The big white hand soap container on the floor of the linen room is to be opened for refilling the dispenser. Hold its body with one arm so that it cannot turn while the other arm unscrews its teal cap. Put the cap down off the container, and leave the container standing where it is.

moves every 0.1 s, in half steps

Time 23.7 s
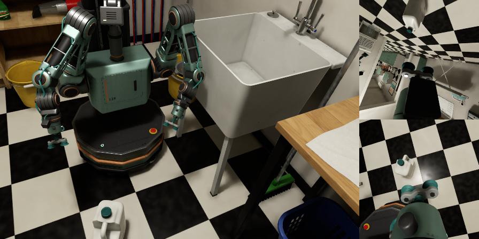C545 R395726429515589456408496460040e415629503 L508730465462567436590510457040e513629536

hold
R500506500 L500504500
R500518500e500518500 L500518500e500518500
R500536500e500536500 L500536500e500536500
R500550500e500546498 L500550500e502548498
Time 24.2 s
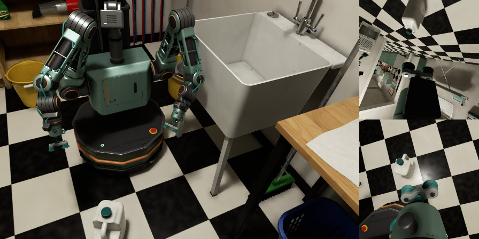C545 R395731429515589456408496460040e415632502 L508735465462567436590510457040e514633535

R500552500e501546494 L500552500e505548495
R500548500e501544496 L500548500e503546495
R500542500e500542500 L500544500e500542500
R500536500e499542506 L500536500e497540505
R500524500e500536512 L500524500e492532512
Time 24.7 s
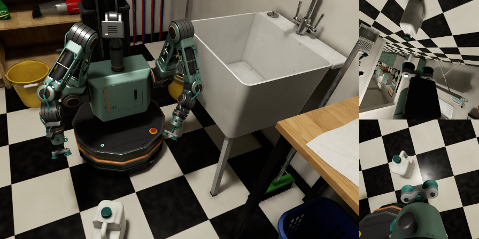C545 R396743429515589456408496460040e415644501 L508747465462567436590510457040e514645535

hold
hold
hold
hold
hold
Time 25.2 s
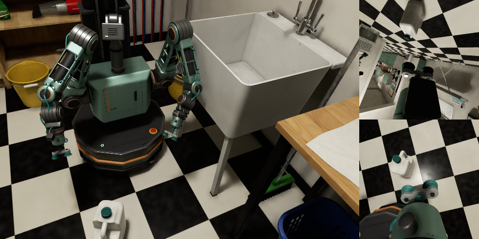C545 R395743429515589456408496460040e415646503 L508747465462567436590510457040e513647536

R505504495502494502500 L492502491497508492500
R512508486504486501500 L482504481491520483500
R520512474507476503500 L468510467485536470500
R526516465509468505500 L458514455479550459500
R533524456511458504500 L447518442475562450500
